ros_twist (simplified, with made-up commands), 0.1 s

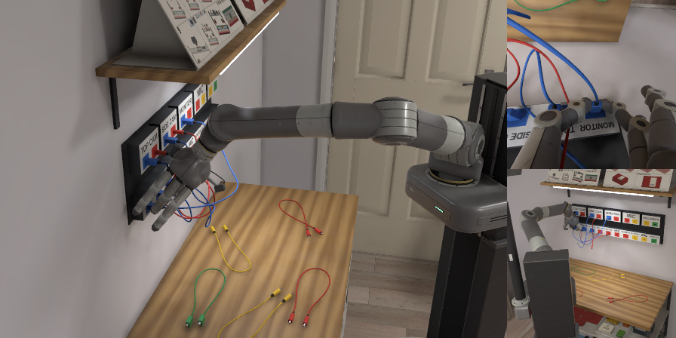R 869 -133 1105, 57 -22 -79, 53 83 15, 12, tips 0 -10 175, 30 95 177, 0 25 179, -30 95 176. Base. Camera 1163 1233 1852, -34 -84 -42, -93 37 1

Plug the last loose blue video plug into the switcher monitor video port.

twist: {linear: {x: 0.000, y: 0.000, z: 0.000}, angular: {x: 0.01, y: 0.03, z: -0.01}}
gripper: {position: 0.000}
thumb: {thumb_x: 0.000, thumb_y: -0.160, thumb_z: 0.090}
index: {index_x: 0.000, index_y: 0.110, index_z: -0.060}
middle: {middle_x: 0.000, middle_y: 0.170, middle_z: 0.130}
ring: {ring_x: 0.000, ring_y: 0.110, ring_z: -0.060}
cmd_vel: {linear: {x: 0.000, y: 0.000}, angular: {z: 0.00}}
